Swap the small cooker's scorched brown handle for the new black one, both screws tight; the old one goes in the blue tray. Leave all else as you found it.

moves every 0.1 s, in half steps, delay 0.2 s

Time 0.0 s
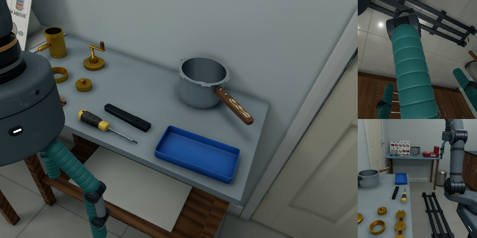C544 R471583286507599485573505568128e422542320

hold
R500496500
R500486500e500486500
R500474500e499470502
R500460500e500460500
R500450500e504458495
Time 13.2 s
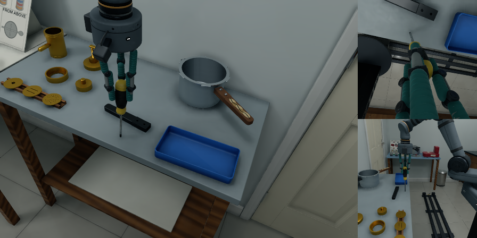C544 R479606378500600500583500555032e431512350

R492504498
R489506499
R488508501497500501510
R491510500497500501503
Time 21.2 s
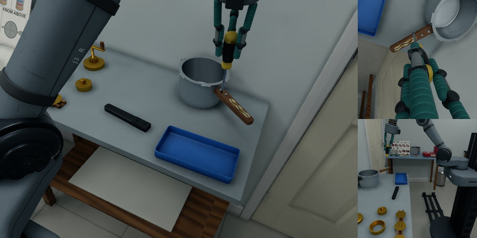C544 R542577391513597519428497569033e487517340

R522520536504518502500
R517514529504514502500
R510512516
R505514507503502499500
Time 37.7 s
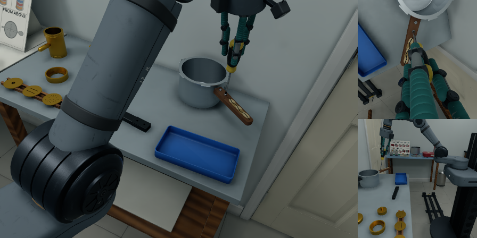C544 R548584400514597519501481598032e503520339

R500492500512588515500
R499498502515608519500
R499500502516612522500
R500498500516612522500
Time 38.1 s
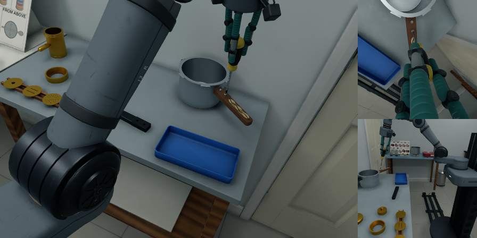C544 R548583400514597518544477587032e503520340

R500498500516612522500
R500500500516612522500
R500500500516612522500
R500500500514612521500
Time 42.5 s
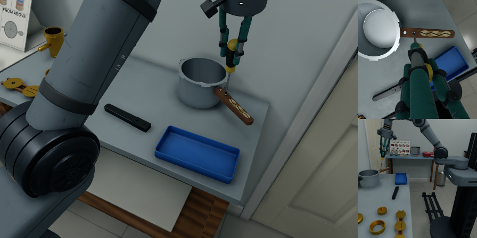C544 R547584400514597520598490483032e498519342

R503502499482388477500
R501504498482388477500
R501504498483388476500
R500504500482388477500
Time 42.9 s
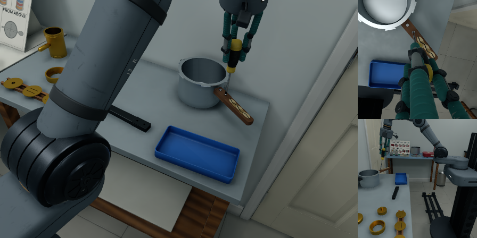C544 R548584400513597519574478563032e501519341

R500502500483396480500
R500502500490436488500
R498504499496476495500
hold
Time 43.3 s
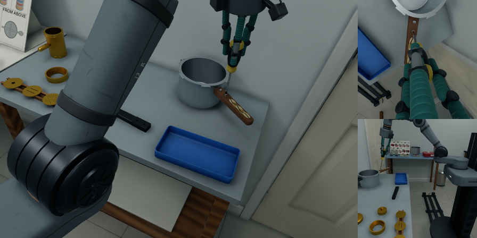C544 R548584400514597519506480598032e502519339

hold
R500496500
R503488499500508504500
R503488499506546510500
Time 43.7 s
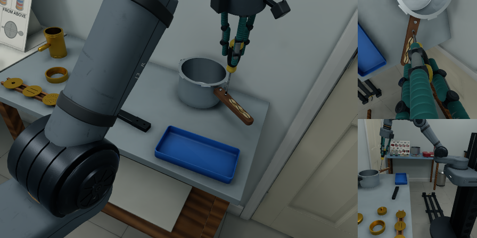C544 R548584400515597519501481598032e502519339

R500494500512588515500
R499498502515610519500
R499498502516612522500
R500500500516612522500
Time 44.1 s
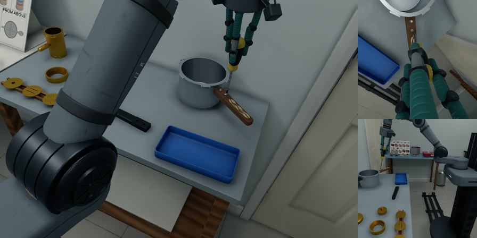C544 R548583400514597518544477587032e502520340

R501500498516612522500
R500500500516612522500
R500498500517610520500
R500498500517612520500e483504511
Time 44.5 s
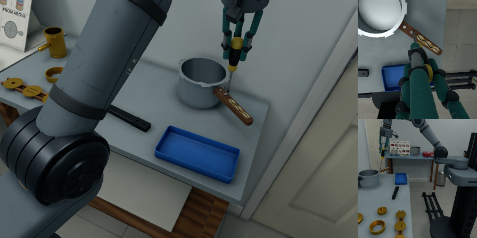C544 R548583399514597518596483521032e501520341

R500498500516612522500
R499500502514612521500
R502500501514612521500
R500500500516612522500
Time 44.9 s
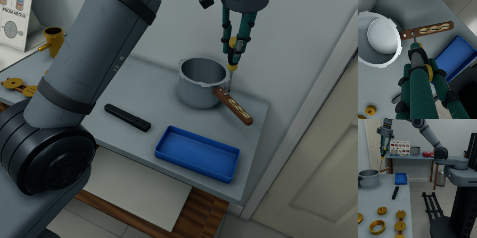C544 R548583400514597519581500442032e498521343

R500500500517612520500
R500500500517612520500
R500500500516610522500
R500498500516612522500
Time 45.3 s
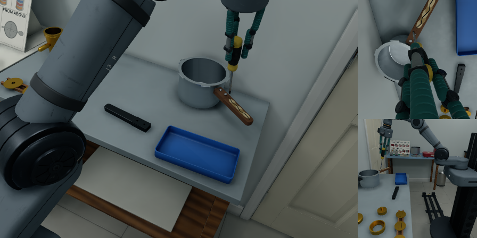C544 R548583400515597519510517402032e496522345

R501500498514612521500
R498500499514612521500
R499500502517612520500
R500500500517612520500
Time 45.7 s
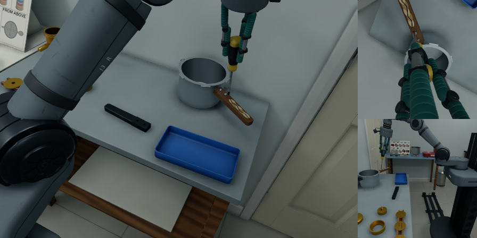C544 R548583399514597518432523430032e496525347

R500500500516612522500
R500498500516612522500e503524513
R500500500516612522500
R500500500516612522500
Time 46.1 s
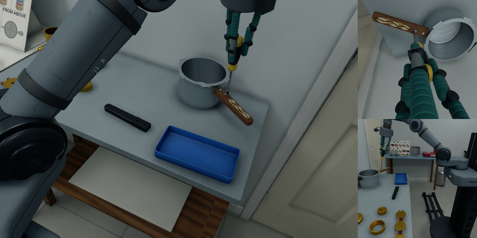C544 R548583400514597518401513508032e495528349

R500502500514604521500
R501508498509564514500
R498512499501516503500
R496508498493458492500
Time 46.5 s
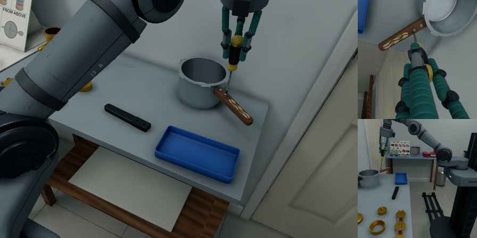C544 R548583400514597518434496575032e496532351

R498510499486412484500
R501510498483390480500
R501510498481386479500
R502510501480386478500
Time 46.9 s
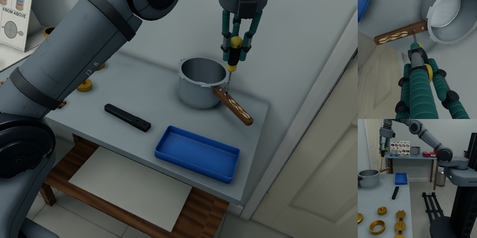C544 R548584399515597519411505545032e494531350

R502508501481386477500
R503510499482386477500e501492498
R503508499481386479500
R503508499481388479500
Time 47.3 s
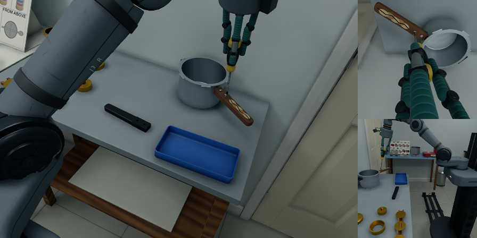C544 R548584400515597519410521463032e494527348

R503508499482388477500
R503504499484386478500
R500506500482386477500
R500506500481388479500
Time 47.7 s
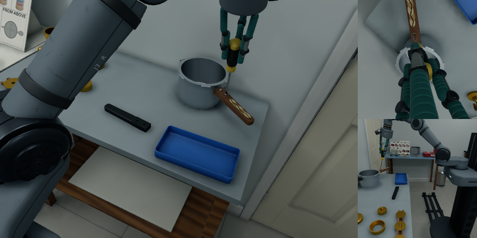C544 R548584399514597519461523411032e494525347

R501506498481388479500
R501506498481388479500
R502504496481388479500
R500504496480388478500
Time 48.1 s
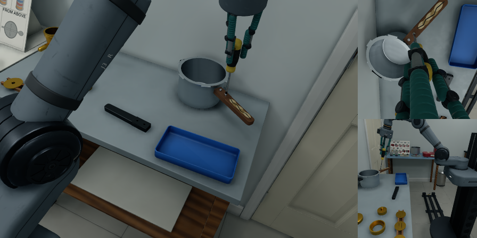C544 R548584400515597520544512411032e495522345

R502504496481388477500
R502504496482390477500
R502504496482390477500
R504502497481388477500
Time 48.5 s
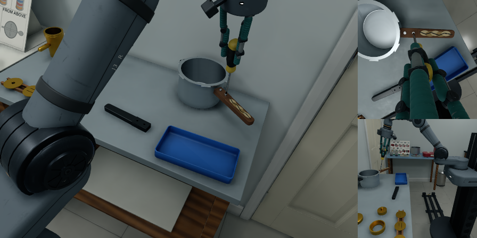C544 R548584400514597520596492474032e497520343

R504502497481388477500
R503502499482388477500
R501502498484388478500
R500502500484388478500
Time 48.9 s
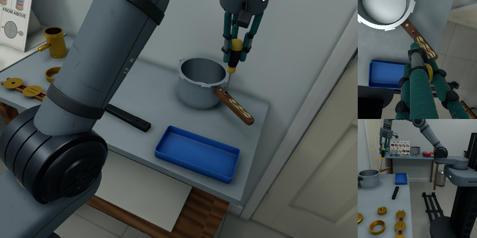C544 R548584399513597519575478562032e500519341

R500502500484396478500
R498502499488434487500
hold
hold
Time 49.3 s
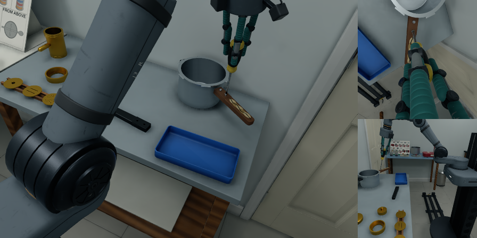C544 R548584400514597519505480598031e502519340

R499502497499500502500
hold
hold
R500494500
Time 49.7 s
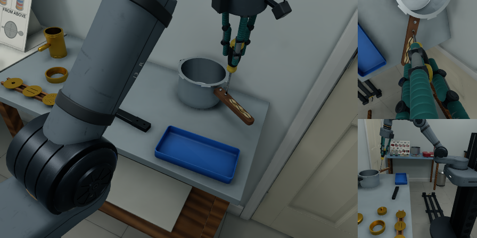C544 R548584399514597519501480598031e502519339

R502488501499508502500
R502488501504546509500
R500494500511588517500e488500510
R499498502517608520500
